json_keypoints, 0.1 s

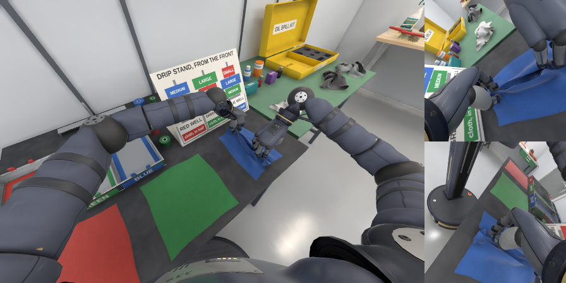R 417 -253 49, -1 1 -100, -49 87 1, 0, tips 13 47 121, 21 51 126, 5 57 123, -13 51 122, -28 53 110. L 558 -175 46, 0 0 -100, -49 87 0, 4, tips 14 -39 122, 20 -54 126, 4 -62 125, -12 -54 122, -28 -88 110. Base. Head -8 50. Camera 127 -11 508, 64 -9 -77, -14 -99 0
{"right": {"points": [417.3, -253.6, 169.0, 421.5, -261.3, 48.9, 411.8, -243.8, 49.1], "thumb": [13.4, 47.1, 120.8], "index": [21.5, 51.4, 125.8], "middle": [4.6, 57.4, 123.2], "ring": [-12.5, 51.1, 121.8], "little": [-28.0, 53.1, 109.5]}, "left": {"points": [557.4, -174.3, 165.7, 551.8, -164.4, 45.6, 563.4, -185.1, 45.7], "thumb": [14.3, -39.0, 122.4], "index": [20.5, -54.0, 125.6], "middle": [3.9, -61.7, 124.8], "ring": [-12.2, -53.5, 121.8], "little": [-27.6, -87.6, 109.7]}, "base": [0.0, 0.0, 0.000], "head": [-0.138, 0.873]}

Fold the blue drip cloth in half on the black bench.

{"right": {"points": [417.6, -252.7, 174.8, 421.8, -260.5, 54.7, 412.1, -243.0, 54.9], "thumb": [15.4, 42.1, 123.9], "index": [21.5, 46.4, 123.8], "middle": [3.6, 56.4, 125.1], "ring": [-12.5, 47.1, 121.8], "little": [-28.0, 49.1, 109.5]}, "left": {"points": [557.6, -174.4, 171.5, 552.9, -166.2, 51.4, 562.6, -183.7, 51.5], "thumb": [17.3, -53.1, 117.4], "index": [19.8, -41.9, 120.6], "middle": [4.0, -57.9, 123.6], "ring": [-12.3, -53.3, 121.7], "little": [-27.5, -89.8, 108.7]}, "base": [0.1, 0.0, 0.000]}
